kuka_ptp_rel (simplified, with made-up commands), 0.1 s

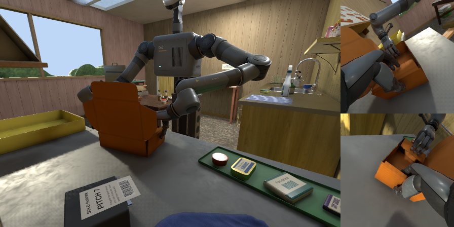R joints 25 28 -30 89 72 -83 -65, 506 -103 26, -5 -1 -100, -16 99 0, 6, tips 17 45 121, 25 67 124, 6 68 122, -14 68 120. L joints 23 65 -47 113 105 -38 -54, 461 127 69, 1 -29 -96, -24 93 -28, 52, tips 16 -13 124, 27 -81 125, 6 -81 125, -16 -81 121. Torso joints 721. Base. Camera 966 524 339, -82 -51 -27, -53 85 1

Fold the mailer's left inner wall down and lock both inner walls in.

R: PTP_REL {A1 -0.63, A2 0.34, A3 0.46, A4 1.33, A5 -0.11, A6 0.14, A7 1.10}
R: GRIP(0.0)
R: SET_thumb({thumb_x -1.0, thumb_y -8.5, thumb_z 3.5})
R: SET_index({index_x 0.5, index_y 9.0, index_z 3.0})
R: SET_middle({middle_x 0.0, middle_y 2.5, middle_z 1.0})
R: SET_ring({ring_x 0.5, ring_y 2.1, ring_z 0.6})
L: PTP_REL {A1 2.17, A2 0.07, A3 -2.91, A4 1.03, A5 -5.50, A6 -0.29, A7 4.91}
L: GRIP(50.6)
